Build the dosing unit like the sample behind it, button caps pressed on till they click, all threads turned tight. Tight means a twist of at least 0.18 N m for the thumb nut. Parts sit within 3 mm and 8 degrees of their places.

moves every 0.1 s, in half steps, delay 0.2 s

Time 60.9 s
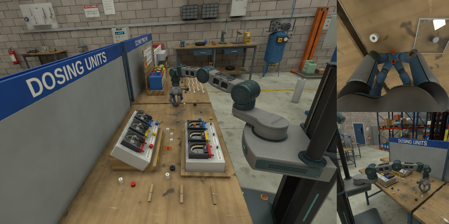C528 R507648563500600500409500459009t500488658i514500657m500517657r486500657e555575509

R504470478500490500500e516454492
R505472454500482500500e526430480
R511470426500472500500e536410465
R516466401500464500500
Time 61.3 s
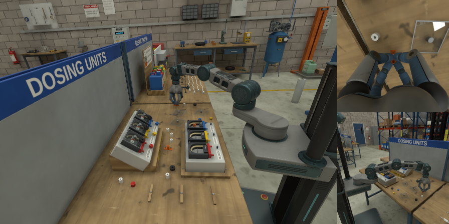C528 R508644561500600500411500455009t500489657i514500656m500516657r486500657e556569508

R520462383500456500500
R523462375499450498500
R521462372497448499500
R522462369497450499500
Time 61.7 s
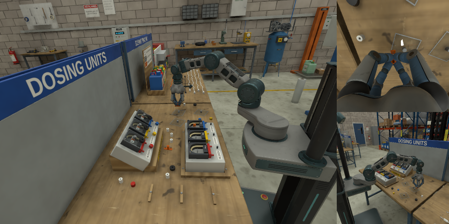C528 R511637542499600501425500434009t500489657i514500656m500516657r486500657e564549498

R522462369499450498500
R522464369498448496500
R520466370496448497500i492500496m499488494
R520466370496448497500
